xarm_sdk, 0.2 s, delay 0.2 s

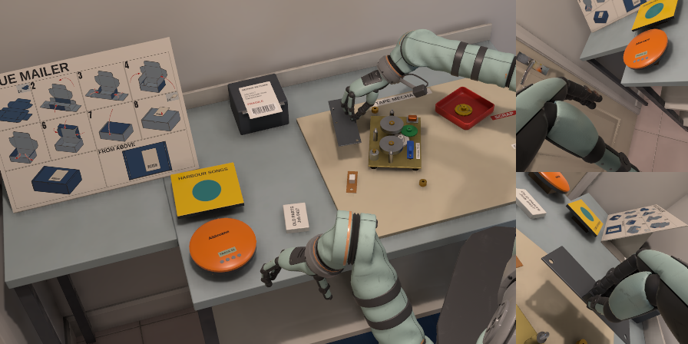R 472 -434 91, 20 11 -97, 84 50 22, 0, tips 13 35 103, 18 44 105, 3 44 105. L 392 102 193, 0 0 -100, -100 0 0, 81, tips 13 10 103, 18 -89 104, 3 -89 105. Base. Camera 83 775 1222, 33 -62 -71, -92 -40 -8
right.set_servo_cartesian([471.9, -433.6, 91.3, 167.1, 0.5, 120.4])
right.set_gripper_position(0)
right.move_thumb(13.1, 34.8, 103.3)
right.move_index(17.6, 43.8, 105.4)
right.move_middle(3.0, 43.9, 105.2)
left.set_servo_cartesian([391.9, 102.3, 193.3, 179.8, 0.1, -90.0])
left.set_gripper_position(850)
left.move_thumb(12.8, 10.3, 103.3)
left.move_index(17.8, -89.0, 104.3)
left.move_middle(3.4, -89.5, 105.3)
base.move(0.0, 0.0, 0.0)

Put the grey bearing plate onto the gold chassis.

right.set_servo_cartesian([395.5, -447.0, 98.5, 167.0, 0.2, 107.7])
right.move_thumb(17.9, 65.2, 84.4)
right.move_index(15.5, 19.1, 91.1)
right.move_middle(4.5, 31.1, 97.4)
left.set_servo_cartesian([391.0, 102.3, 193.8, 180.0, 0.0, -90.0])
